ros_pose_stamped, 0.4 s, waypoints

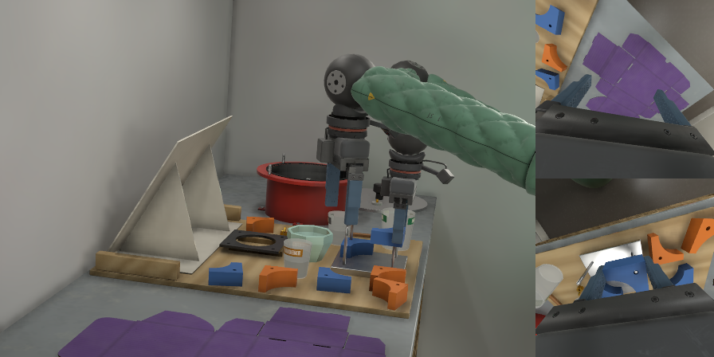R 602 -118 103, 0 1 -100, 41 91 1, 65. L 825 197 233, 0 0 -100, 0 100 0, 110. Base. Camera 1236 1571 576, -20 -96 -21, -98 19 7
right_pose: {position: {x: 0.6017, y: -0.1176, z: 0.1033}, orientation: {x: 0.208, y: 0.978, z: 0.004, w: 0.001}}
right_gripper: {position: 0.0648}
left_pose: {position: {x: 0.8246, y: 0.1973, z: 0.2334}, orientation: {x: 0.000, y: -1.000, z: -0.001, w: 0.001}}
left_gripper: {position: 0.1100}
base: {forward: 0.0000, left: 0.0000, turn_left: 0.000}

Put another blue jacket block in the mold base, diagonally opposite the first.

right_pose: {position: {x: 0.6019, y: -0.1170, z: 0.0538}, orientation: {x: 0.207, y: 0.978, z: 0.003, w: 0.000}}
right_gripper: {position: 0.0549}
left_pose: {position: {x: 0.8247, y: 0.1977, z: 0.2332}, orientation: {x: 0.000, y: -1.000, z: -0.001, w: 0.001}}
